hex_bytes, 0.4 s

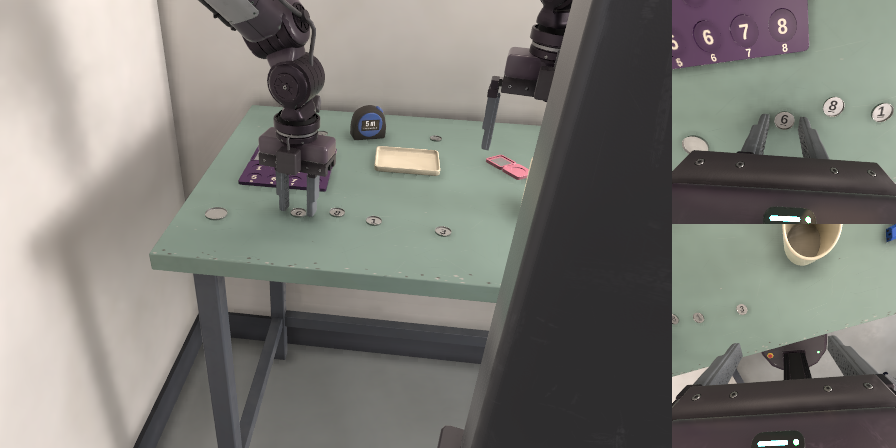R 273 293 656, 0 100 0, 95 0 -32, 110. L -48 452 754, 0 100 0, 95 0 -32, 37. Base. Camera 469, 2 54 84, 100 -3 0

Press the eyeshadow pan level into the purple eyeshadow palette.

800800800800800800000804806825800800800A98800800800
